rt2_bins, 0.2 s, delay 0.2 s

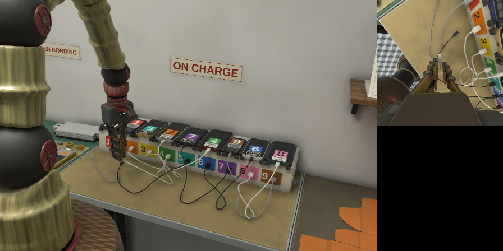R 550 43 105, 1 1 -100, 83 -55 0, 11. Base. Camera -448 -409 682, 89 20 -40, 23 -97 3

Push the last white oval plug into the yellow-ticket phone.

0 149 152 131 129 127 72 255 128 128 128
